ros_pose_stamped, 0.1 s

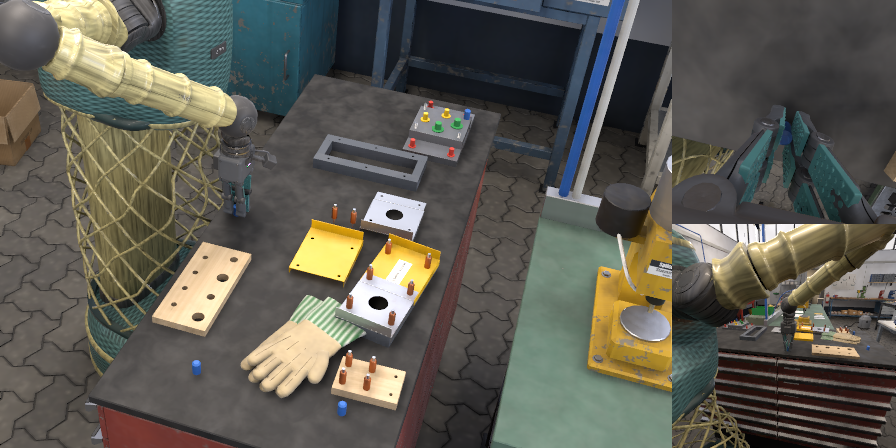R 462 -293 27, 0 -1 -100, 21 -98 1, 10. Base. Camera 1363 -1543 1214, -36 69 -62, 86 50 7
pose: {position: {x: 0.4617, y: -0.2926, z: 0.0266}, orientation: {x: 0.994, y: 0.106, z: 0.000, w: 0.003}}
gripper: {position: 0.0104}
base: {forward: 0.0000, left: 0.0000, turn_left: 0.000}

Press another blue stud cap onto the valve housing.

pose: {position: {x: 0.4619, y: -0.2931, z: 0.0293}, orientation: {x: 0.994, y: 0.105, z: 0.000, w: 0.003}}
gripper: {position: 0.0000}
base: {forward: 0.0001, left: 0.0000, turn_left: 0.000}
